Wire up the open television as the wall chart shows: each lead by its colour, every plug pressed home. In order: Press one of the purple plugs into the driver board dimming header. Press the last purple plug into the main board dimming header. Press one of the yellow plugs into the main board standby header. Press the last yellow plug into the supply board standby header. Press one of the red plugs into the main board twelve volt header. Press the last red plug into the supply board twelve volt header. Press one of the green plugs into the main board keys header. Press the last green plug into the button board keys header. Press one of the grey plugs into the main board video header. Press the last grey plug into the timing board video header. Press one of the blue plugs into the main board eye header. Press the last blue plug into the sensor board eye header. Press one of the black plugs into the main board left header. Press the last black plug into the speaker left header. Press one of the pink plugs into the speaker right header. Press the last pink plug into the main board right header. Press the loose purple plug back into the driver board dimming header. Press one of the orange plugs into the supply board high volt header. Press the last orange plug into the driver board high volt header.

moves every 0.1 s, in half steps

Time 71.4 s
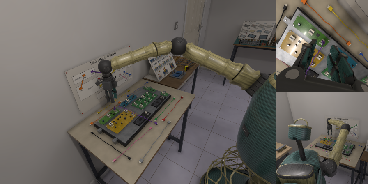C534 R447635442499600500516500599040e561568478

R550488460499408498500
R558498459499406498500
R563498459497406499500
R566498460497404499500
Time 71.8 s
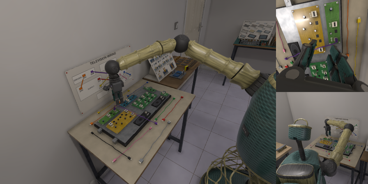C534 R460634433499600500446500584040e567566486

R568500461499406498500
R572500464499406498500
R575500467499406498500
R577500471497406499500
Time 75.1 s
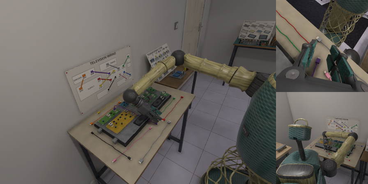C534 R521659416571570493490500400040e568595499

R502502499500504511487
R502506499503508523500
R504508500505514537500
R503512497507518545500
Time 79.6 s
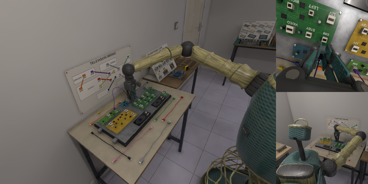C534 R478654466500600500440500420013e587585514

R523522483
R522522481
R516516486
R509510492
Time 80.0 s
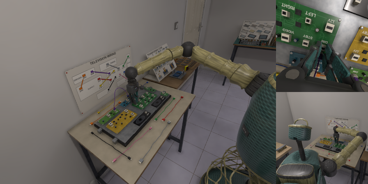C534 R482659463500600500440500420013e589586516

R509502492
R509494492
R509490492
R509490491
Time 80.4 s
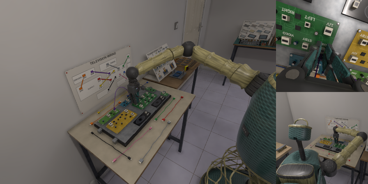C534 R483658462500600500440500420014e590586517

R508494494
R507498495
R505500496
R503500497
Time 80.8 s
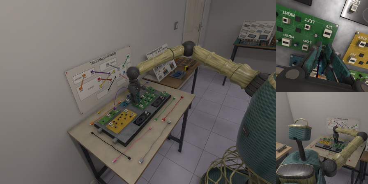C534 R485657461500600500440500420014e591585517

hold
hold
R503500497
R507498495500500500490e502508504
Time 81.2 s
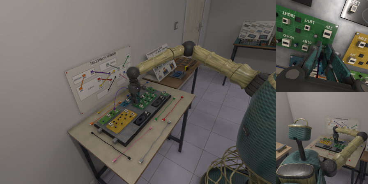C534 R485658460500600500440500420014e591585517

R505488496
R503480497
R507482495
R511492491
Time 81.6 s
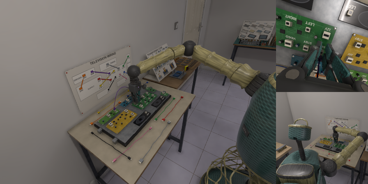C534 R486655460500600500440500420013e591585518

R508500494
R505504496
hold
hold
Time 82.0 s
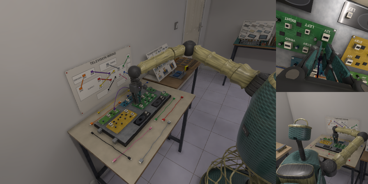C534 R487655459500600500440500420013e592585518

hold
hold
hold
R501498497
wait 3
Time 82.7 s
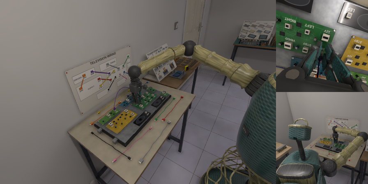C534 R487655459500600500440500420013e592585518

R499508498503500497500
R498516496505500496500
R499520498498500501500
R501522502490500507500
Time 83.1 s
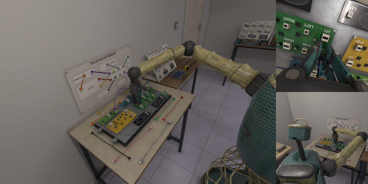C534 R487657459499600500440500420013e591585517

R500522500493500503500
R499522498500500496500
hold
R499516498501498497500
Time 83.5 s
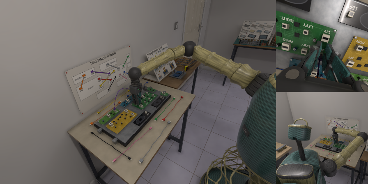C534 R487658459499600501440500420013e592586518

hold
R497516499
R497514499497500497500
R497506499
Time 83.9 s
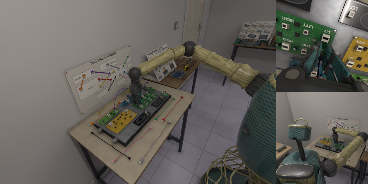C534 R487658459499600501440500420013e592586518

R499498498
R499496498
hold
R499498498
hold
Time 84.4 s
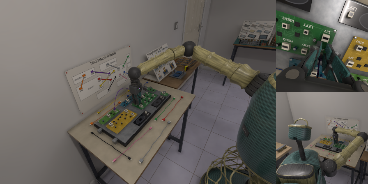C534 R487658459500600500440500420013e592586518

R499498498500500500510
hold
hold
hold
R500498500
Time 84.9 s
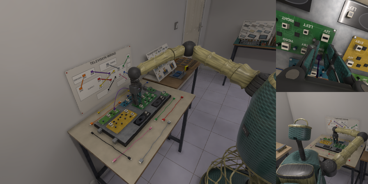C534 R487657459500600500440500420023e591586518

R500490500
R502478499
R504460494
R504440489
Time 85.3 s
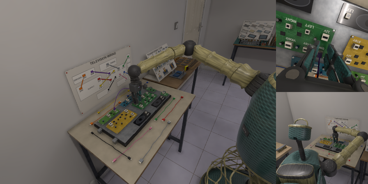C534 R488653458500600500440500420023e592584518

R504416483
R503402481500502500491
R485398485500514500500
R461404491502532499500
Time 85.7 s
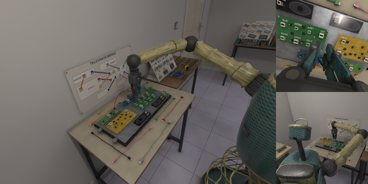C534 R487632455500600499437499423014e592575515

R425422494502554499500e448466446
R395444494500572500500
R369474494500584500500
R354500496503590503500
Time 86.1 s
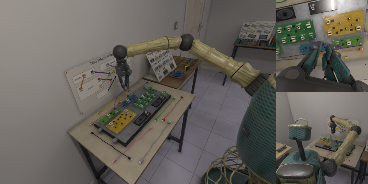C534 R466619454501600499407500463014e577569499

R349532499505590507500
R350558503506590508500
R365584507506586513500
R383600508506580515500
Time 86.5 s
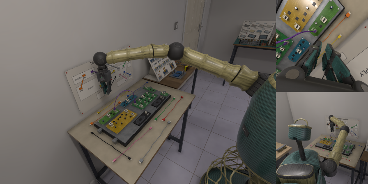C534 R434630454497600502404497529014e555577474

R417606506507562516500
R446608502507542516500
R472598506508520514500
R485586506507506510500
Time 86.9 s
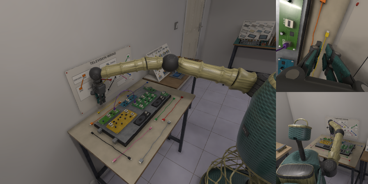C534 R421652455490599508420487559014e546590464

R491562509505502507500
R492540508502500505500
R495516504
R500504504
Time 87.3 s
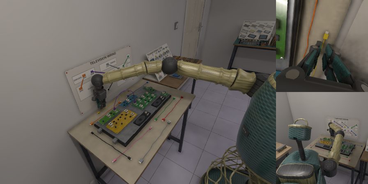C534 R419662456486599510421483559014e546594465

hold
hold
R496508502497498493497
R493516503493496488500
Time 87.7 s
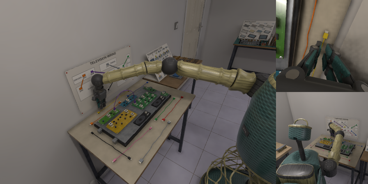C534 R418662457488599509420485559011e545596463

R492526501
R495526502
R499524503500500500500
R498524501
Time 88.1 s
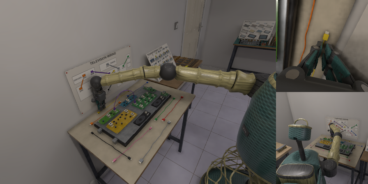C534 R417668458491599506419490558011e542602457

R499520498
R500514496
R499506498
R500504500500500500489
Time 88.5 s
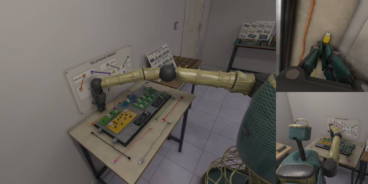C534 R417671458491599506419490558011e542604457

hold
hold
hold
hold
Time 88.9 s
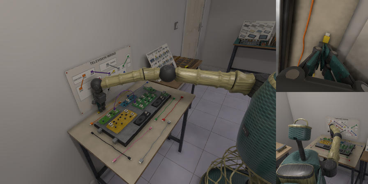C534 R417671458491599506419490558003e542604457

R504498498500502500500
R508498494500506500500
R513498490500510500500
R514498487500514500500
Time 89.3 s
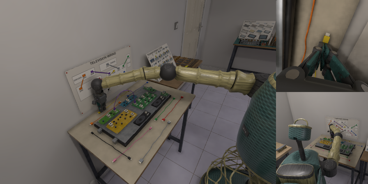C534 R418671457492599506422490562003e543602460

R515498489500514500500
R512498493500510500513
R507498495500506500500
R503500497
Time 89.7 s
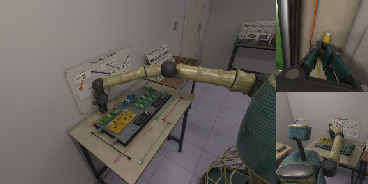C534 R421671455492599507427489568016e545600463

hold
R500498500
R500488500
R499480498498500501520
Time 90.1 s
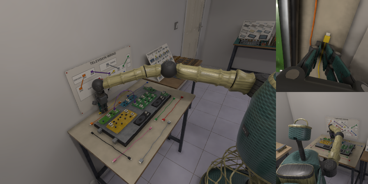C534 R421671455492599507427489568016e545600463

R498476496493500505500
R495478493485498511500
R489472490471498519500
R483464481460498529500
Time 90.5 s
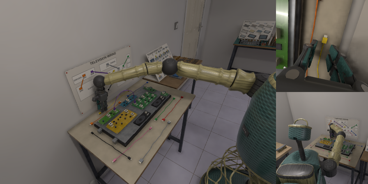C534 R420666454486599499427491568036e548598470

R482464479455496533500
R483472481452496534500
R482484484452498534500
R484492489455498533500
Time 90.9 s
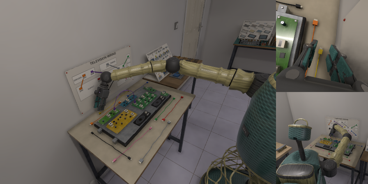C534 R416659449462585463427497569036e557604486

R490496491466498526500
R493498494477498517500
R498500495487498510500
R499500498495500504500
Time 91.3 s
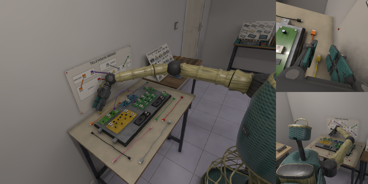C534 R414658448452571448426500568036e561612493

hold
hold
R501500497
R500500496
R500508496500498500491
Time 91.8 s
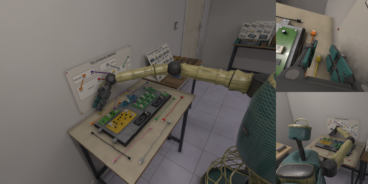C534 R414658448452570448427500568036e562613493

R499522498
R500534500500496500500
R500540500
R500536500500498500500
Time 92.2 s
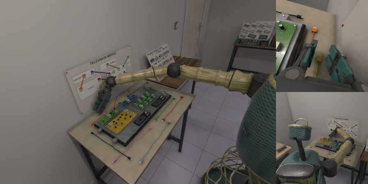C534 R414665448453570447425500566036e561617492

R500526500
R501514502
R503508501
hold
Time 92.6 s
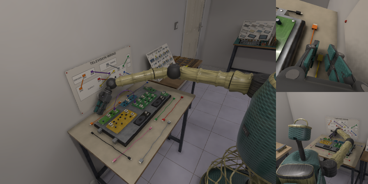C534 R414668448453570447425499566027e561619491

hold
R502504504
R502500505501500497490
R502500505501500497490
R503500501500500500487
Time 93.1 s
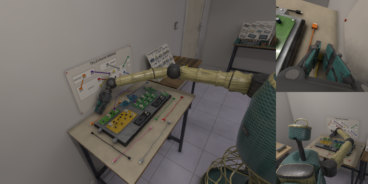C534 R414668449453571447425500566017e561618492

hold
R502498499
R503488497
R509472496501500497493
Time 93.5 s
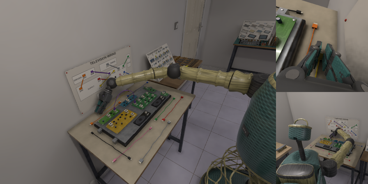C534 R414667449453570447425500566014e561618492

R518444507509500491493
R528420518518500486493
R540402531527500477500
R550394548534500468500
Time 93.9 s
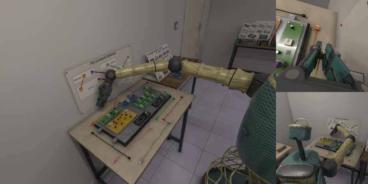C534 R420652453460581456425499566013e563604494

R560390567538500463500
R569390581540500463500
R575390591540500463500
R577392595537500466500
